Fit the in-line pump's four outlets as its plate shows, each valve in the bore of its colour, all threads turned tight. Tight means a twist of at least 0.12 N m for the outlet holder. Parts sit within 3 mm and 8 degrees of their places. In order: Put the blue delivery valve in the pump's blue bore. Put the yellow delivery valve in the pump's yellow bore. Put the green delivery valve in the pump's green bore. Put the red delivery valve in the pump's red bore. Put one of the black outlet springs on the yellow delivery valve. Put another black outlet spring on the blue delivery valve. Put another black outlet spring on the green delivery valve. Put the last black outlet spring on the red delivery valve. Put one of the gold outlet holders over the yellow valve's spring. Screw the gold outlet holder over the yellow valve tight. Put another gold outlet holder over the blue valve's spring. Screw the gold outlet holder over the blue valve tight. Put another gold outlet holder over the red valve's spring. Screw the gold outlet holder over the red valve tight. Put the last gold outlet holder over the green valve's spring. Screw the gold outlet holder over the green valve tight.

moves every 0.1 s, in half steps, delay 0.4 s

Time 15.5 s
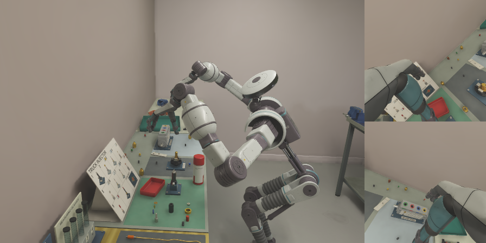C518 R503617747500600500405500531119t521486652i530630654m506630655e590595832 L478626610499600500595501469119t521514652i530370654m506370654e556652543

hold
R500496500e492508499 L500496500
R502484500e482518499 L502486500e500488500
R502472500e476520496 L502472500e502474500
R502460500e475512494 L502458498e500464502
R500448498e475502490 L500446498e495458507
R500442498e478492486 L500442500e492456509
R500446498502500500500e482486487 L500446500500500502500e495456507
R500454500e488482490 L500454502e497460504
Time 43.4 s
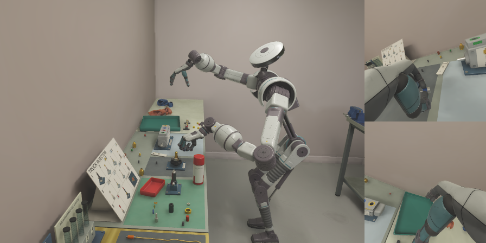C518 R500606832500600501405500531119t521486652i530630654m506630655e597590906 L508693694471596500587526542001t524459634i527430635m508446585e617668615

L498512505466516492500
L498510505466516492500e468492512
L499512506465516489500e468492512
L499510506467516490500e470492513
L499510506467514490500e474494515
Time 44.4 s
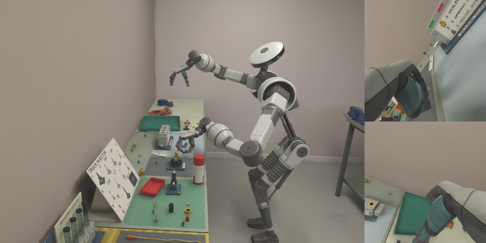C518 R500606832500600500405500531119t521486652i530630654m506630655e597590906 L506697695479585451597524500001t524459634i527430635m508446585e601665623

L500508504467516490500
L501508503467516490500e479490508
L503510503466516492500e479490508
L503508503473512492500e484492506
hold
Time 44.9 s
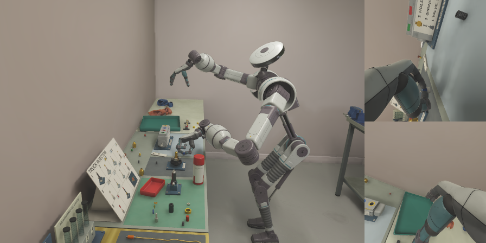C518 R500606832500600500405500531119t521486652i530630654m506630655e597590906 L506698696478568430597513481001t524459634i527430635m508446585e595665626

hold
hold
L500500500500500500500
L500500500499500502500
L499504502500500509500
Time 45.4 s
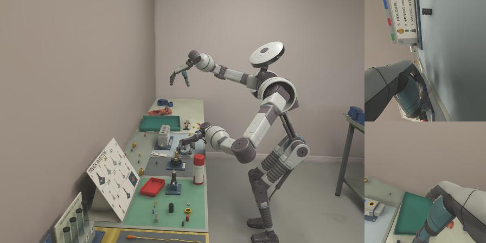C518 R500605832500600500405500531119t521486652i530630654m506630655e597590906 L506699696473551418595500469001t524459634i527430635m508446585e591663628

L499508502502500516500
hold
hold
hold
hold
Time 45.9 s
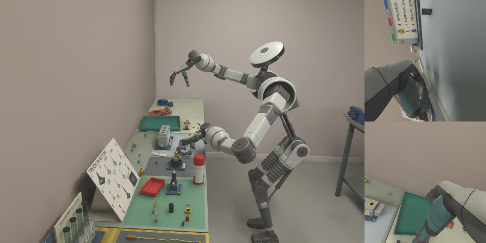C518 R500605832500600500405500531119t521486652i530630654m506630655e597590906 L506700696471551419595504469001t524459634i527430635m508446585e592663628

hold
L501502503
hold
L500504500
L498504499501500503500
L500504500
L502504501
L500504500
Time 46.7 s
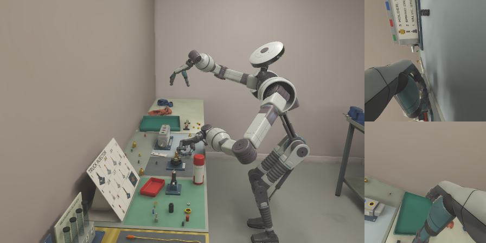C518 R500605832500600500405500531119t521486652i530630654m506630655e597590906 L506701696470550419595507469001t524459634i527430635m508446585e593664628

Lt501497499i500501500
L500504500
hold
L500500500
hold
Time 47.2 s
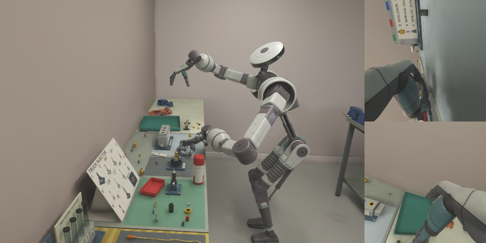C518 R500605832500600500405500531119t521486652i530630654m506630655e597590906 L506702696469550419595508469001t524459634i527430635m508446585e593665628

hold
hold
hold
hold
Lt500498499
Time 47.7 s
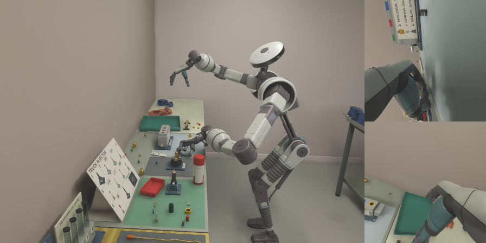C518 R500605832500600500405500531119t521486652i530630654m506630655e597590906 L506702696469550419595508469001t525459634i527429636m508446585e593665628

Lt500499500i500501500
Lt500501500i500499500
hold
Lt500502500i500498500
Lt500504500i499494500m500500503
Lt500506499i499492499m500500506
Lt500509500i499490499m500500506
Lt500510501i499490500m500500504
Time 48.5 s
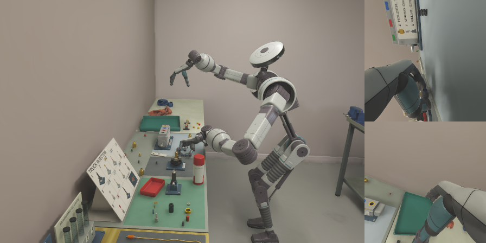C518 R500605832500600500405500531119t521486652i530630654m506630655e597590906 L506702696469550419595508469002t525460634i527428636m508446585e593665628

Lt499507501i499493500m500500502
Lt499502500m500500502
hold
Lt500499499
L500496500
